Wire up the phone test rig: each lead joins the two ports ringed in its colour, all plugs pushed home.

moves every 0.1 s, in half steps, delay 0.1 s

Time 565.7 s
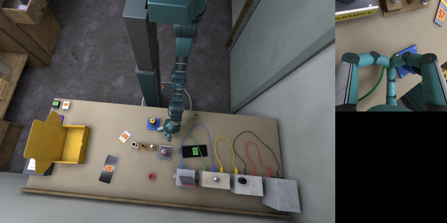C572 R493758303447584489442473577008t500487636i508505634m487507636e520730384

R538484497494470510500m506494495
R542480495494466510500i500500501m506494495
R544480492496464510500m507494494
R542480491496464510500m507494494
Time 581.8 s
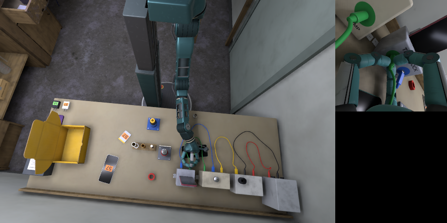C572 R532757248488519403413451501006t500490635i512507636m491505636e522726369

Rt500509494i484491488m513492489
Rt500501498i493496495m504498496
R500502500t500496501i500500499m497502500
Rt500495502i501501500m495503501
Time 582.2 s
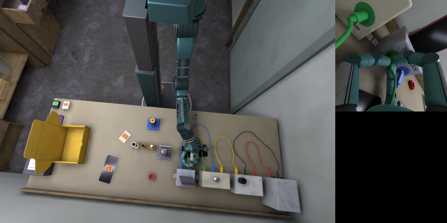C572 R532757248488519403413451501007t500489635i512507637m491505636e523726369

hold
R500500502t500498501i501501500
R502498510
R503498520t500501500
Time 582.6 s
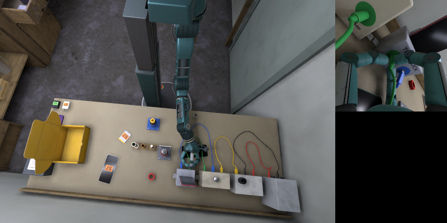C572 R533758248488519403413451501014t500485637i513508637m487508637e522726369

R503498526m501500500
R503496530i499500500
R503488534
R499480540502500500500t500497500i502501500m498501500
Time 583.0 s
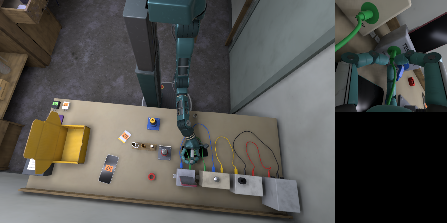C572 R533757253488520403413451501014t500485637i513508637m487508637e523728375

R483464537510500500500t500492500i507504500m493504500
R463456529516500499500m493504500
R450480508
R450512488504500500500m498501500
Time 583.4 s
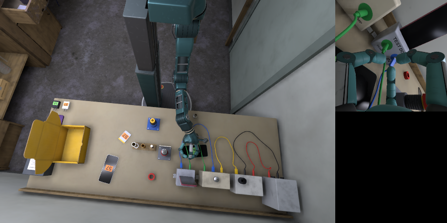C572 R530750261489526404413452497025t500479637i518510637m482510637e522730381

R461522481
R475518485
R488510492
Rt500500499
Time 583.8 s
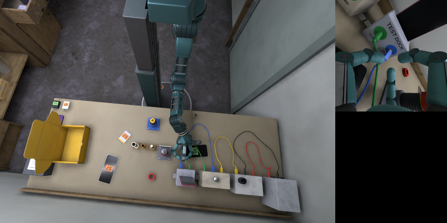C572 R521753258489528405412452496030t500477637i520512637m480511637e519729378

hold
hold
R514500494
R530500487
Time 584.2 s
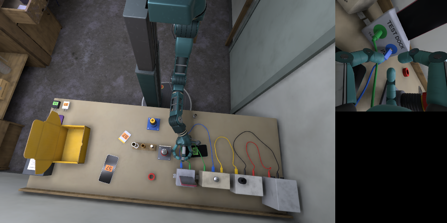C572 R521754258489527405413452496030t500477636i520512637m480511637e519729378

R541498483
R543496483
R532494487
Rt500496504
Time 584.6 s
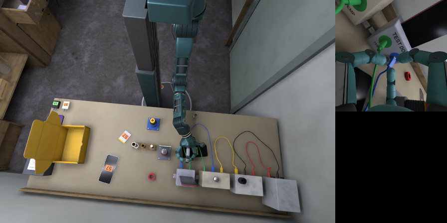C572 R528754255489528405413452496027t500480633i520512637m480511637e521728375

Rt500497503
Rt500497503
hold
R498498496t500498502m501500500
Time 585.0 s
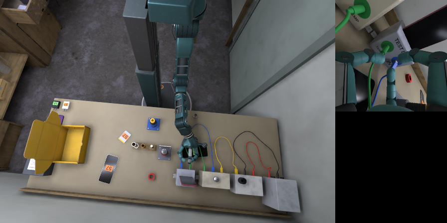C572 R530754255489528405413452496029t500478636i520512637m480511637e521728375

R490500496498500500500t500501499i497498498m503498498
R476500499t500499500i499500499m501500499
R462502503496500500500t500502499i497498498m503498498
R456502504494498500500t500504499i495497497m505497497
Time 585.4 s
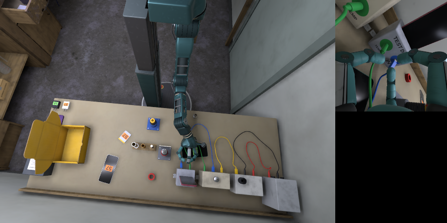C572 R528754255489527404413452496027t500478635i518511636m482510636e521728375

R462506495494498500500t500507498i492495496m508496496
R476512487t500500502i502501502m498501502
R487516482496500500500
R493516482t500496502
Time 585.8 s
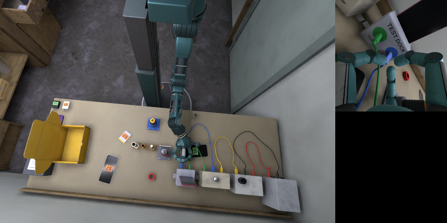C572 R521755254491524403413451496017t500481635i513508633m487508633e519728375

R497512482t500497502
R497508482
R498506488500500500500
hold
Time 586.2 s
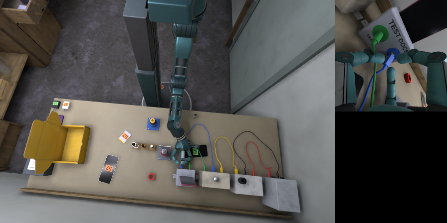C572 R520757251491523403413452497026t500478637i518511636m482510636e518726371

hold
hold
R500500504t500500501
R500498514
R503496518502500502500
